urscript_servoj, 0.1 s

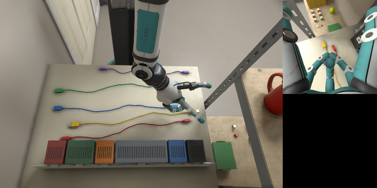R joints 11 58 116 -76 -42 151, 544 75 97, 35 60 -72, 22 -80 -56, 81, tips 0 -119 127, 112 -37 129, 3 4 141, 13 -17 93, -7 -2 143. Torso joints 897. Base. Camera 768 -174 756, -41 13 -90, 19 98 6
servoj([0.1901, 1.0157, 2.0233, -1.3286, -0.7392, 2.6426])
rq_move(125)
set_thumb([0.000, -0.119, 0.127])
set_index([0.112, -0.037, 0.129])
set_middle([0.003, 0.004, 0.141])
set_ring([0.013, -0.017, 0.093])
set_little([-0.007, -0.002, 0.143])
set_torso([0.897])
set_base([0.000, 0.000, 0.0000])

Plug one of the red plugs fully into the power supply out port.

servoj([0.2166, 1.0589, 1.8914, -1.6177, -0.7576, 2.7782])
rq_move(129)
set_index([0.112, -0.036, 0.130])
set_middle([-0.001, -0.001, 0.137])
set_little([-0.001, 0.001, 0.139])
set_base([0.000, 0.000, -0.0005])
